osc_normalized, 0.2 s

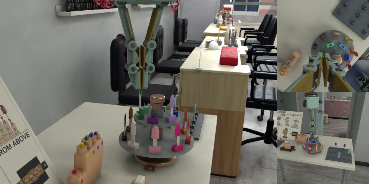R 699 -84 1046, 0 0 -100, -86 -50 0, 2. Camera 515 586 1215, 26 -93 -28, -96 -27 2

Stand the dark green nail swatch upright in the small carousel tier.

[0.000, 0.000, -0.018, 0.000, 0.000, 0.000, 1.00]
